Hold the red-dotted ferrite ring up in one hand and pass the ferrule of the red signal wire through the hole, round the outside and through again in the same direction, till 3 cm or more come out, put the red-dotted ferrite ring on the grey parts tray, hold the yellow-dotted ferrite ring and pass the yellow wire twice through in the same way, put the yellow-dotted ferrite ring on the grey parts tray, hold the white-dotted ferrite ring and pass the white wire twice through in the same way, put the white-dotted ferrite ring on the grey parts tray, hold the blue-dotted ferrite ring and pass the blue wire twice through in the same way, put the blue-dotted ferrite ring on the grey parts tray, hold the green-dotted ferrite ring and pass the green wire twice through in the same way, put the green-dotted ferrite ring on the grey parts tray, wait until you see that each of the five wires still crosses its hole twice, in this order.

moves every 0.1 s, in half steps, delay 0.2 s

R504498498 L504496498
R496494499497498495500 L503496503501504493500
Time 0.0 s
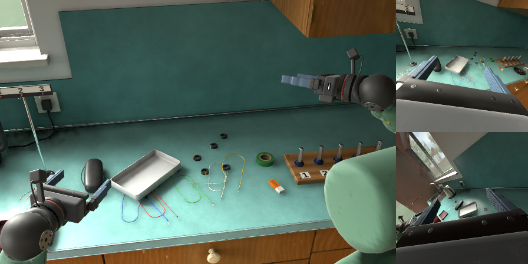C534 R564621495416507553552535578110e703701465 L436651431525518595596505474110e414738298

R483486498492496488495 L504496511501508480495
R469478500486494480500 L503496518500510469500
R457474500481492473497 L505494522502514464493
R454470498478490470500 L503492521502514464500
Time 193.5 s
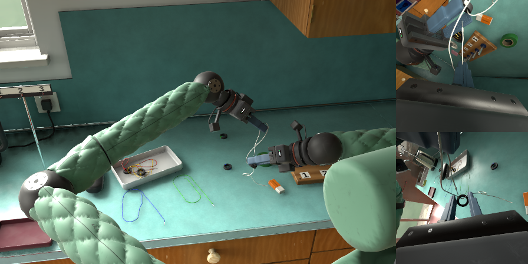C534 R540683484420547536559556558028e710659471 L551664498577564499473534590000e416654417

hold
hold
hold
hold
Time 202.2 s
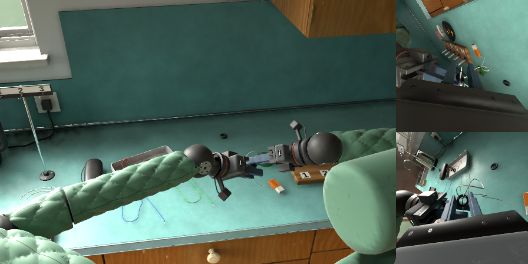C534 R540683484420547536559556558028e710660471 L544690478579551535438563547026e396660388

hold
hold
hold
hold
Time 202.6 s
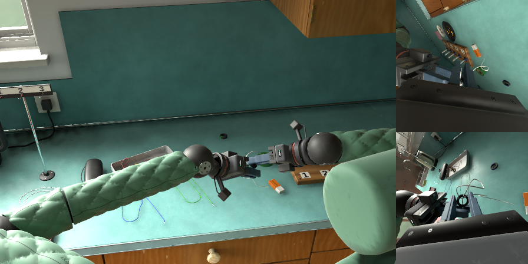C534 R540683484420547537559556558028e710660471 L544690478579551535438563547010e396660388

R501496498 L501498496502500501500
R505490504 L497502492503506505500
R508484512 L491506489502512510500
R511480518e508482494 L488508487504518514500
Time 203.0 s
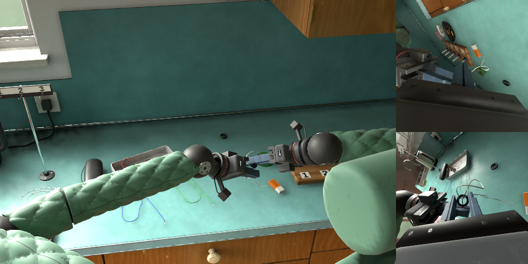C534 R540683484420547536559556558028e710660471 L544690478579551535438563547002e396660388

R513480519e511480491 L486510485505518515500e502506504
R514478520 L486512483505520515500e502506504
R513482519 L484518481504520517500e503514505
R513474522 L483508486504520517500e505504507
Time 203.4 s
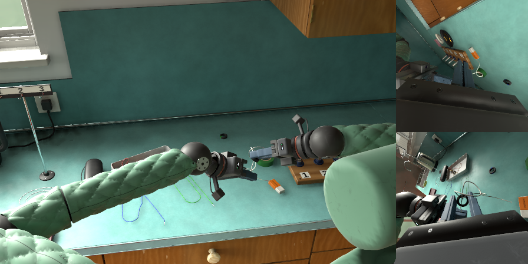C534 R542679488420547537559556558028e712656469 L542691476577557528439556556002e396659388

R514476520 L485508484504520517500e503500508
R514484517 L486512485504518514500e503500508
R511482515 L488510487502516513500
R505482510 L492500493503510508500
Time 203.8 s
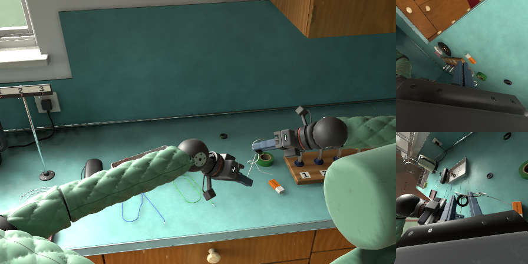C534 R545676492420547536559556558028e715653467 L538695473574565519441547566002e396659388

R503494503 L497504495502504504500
hold
R500496497
hold
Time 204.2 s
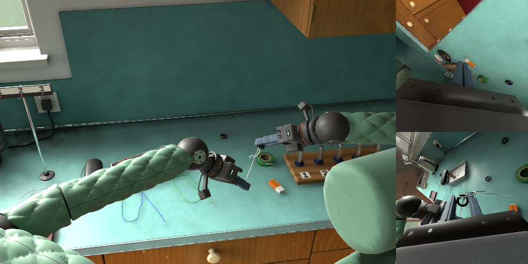C534 R547674495420547536559556558028e716652466 L537697471571569515444543571002e396659388

hold
hold
R501498496 L498498496
hold
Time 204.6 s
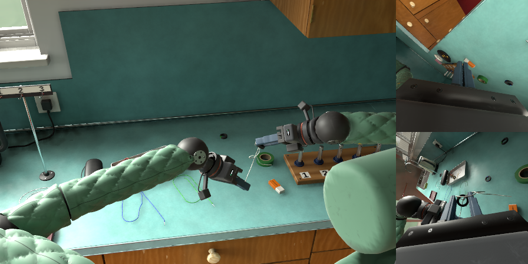C534 R547674495420547536559556558028e716652466 L537697471571569515444543571002e396659388

hold
hold
hold
hold
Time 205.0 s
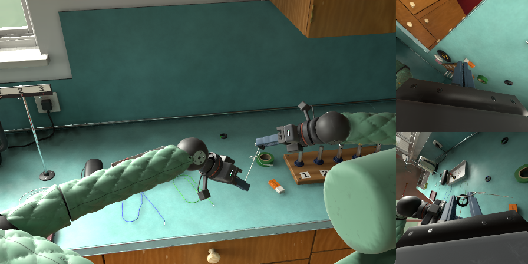C534 R547674494420547536559556558028e717652466 L536697471571569515444543571002e396659388

hold
hold
hold
hold
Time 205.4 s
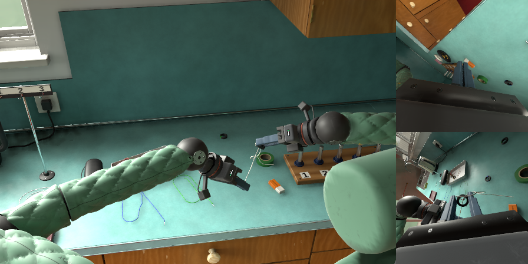C534 R547674494420547536559556558028e717652466 L536697471571569515444543571002e396659388

hold
L500496500500500500520
hold
L500498497
hold
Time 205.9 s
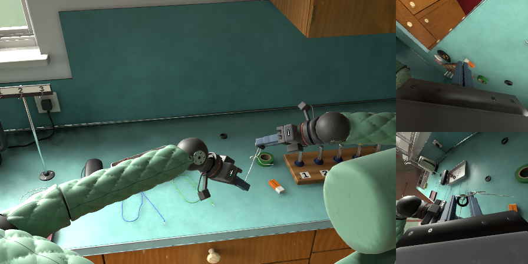C534 R547674494420547536559556558028e717652466 L536697471571569515444543571002e396659388

R497494497501500498500 L498496496
R490484499503498497500 L490486497
R479470503507496492500 L478476495
R464452508509492487500e454452532 L464464490
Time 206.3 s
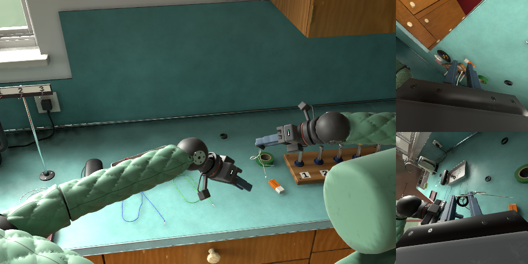C534 R547674495420547537559556558028e716652466 L536697471571569515444543571022e396659388

R448440511510490482500e434434541 L458458488
R430436517513488479500e413432549 L462462489
R415448522514488478500e396438553 L471474491499498502497
R404468529513488479500e385450554 L470488498493488505500
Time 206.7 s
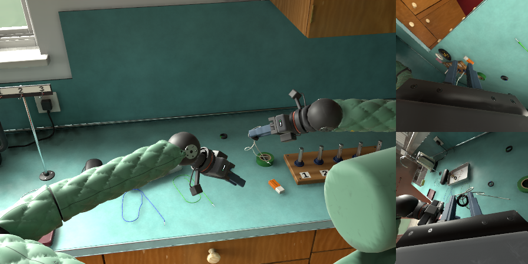C534 R540665497422552535561548564028e708643471 L530691470571569515444543571022e393657382

R397486531511488481500e379460552 L467502501488478511500
R397498531512490484500e379472546 L463512503485472514497
R397502531510492485500e377480542 L461512503484468515494
R400504530510492485500e378482535 L459512502483468514500
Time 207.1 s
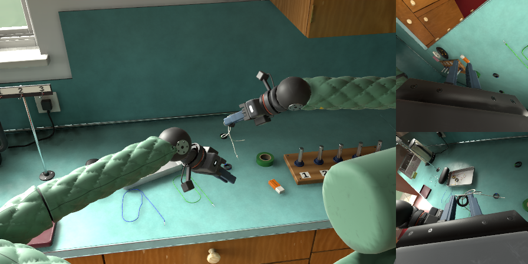C534 R521659503428561533561533573028e687631481 L523688470567572518437544564019e391654378

R397504531512490484500e375482529 L456512502481468516500
R397504531512490484500e377486524 L452514504481468516500
R400504533510492485500e377490518 L449514504483468517500
R400502533512492486500e376490512 L448514503483468517500
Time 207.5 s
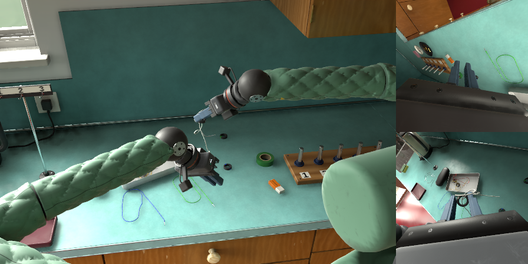C534 R499660510433566533558520579028e663625488 L514692471555580522420543543013e390648374

R402502532512492486500e376492507 L446514501483468517500
R410504528510492485500 L445514503483468514500
R421504524509492487500 L445514503481468516500
R442500519507496492500 L446516501483468517500
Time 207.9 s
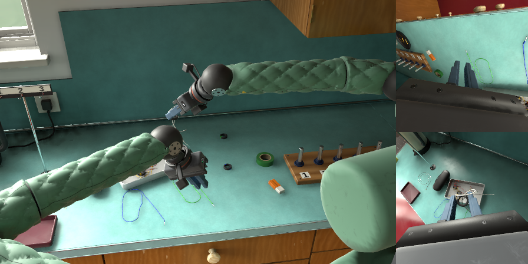C534 R478662517438571534555508583028e639621491 L503695472541589522409537518013e389644372

R466498513505498497500 L449514501483468517500
R486496507 L448514500483468517500
R499496502501498498500 L448512500481468516500e503486508
R504496498 L448512500481468516500
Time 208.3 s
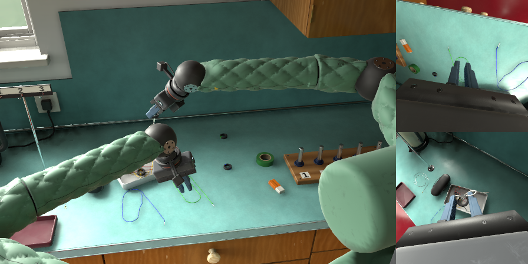C534 R464663521442574535552500586028e623620490 L491699472526595519404528492013e389642372

L448512500483468517500
L448514500483468517500
L449512498484468515500
L453510499485470514500
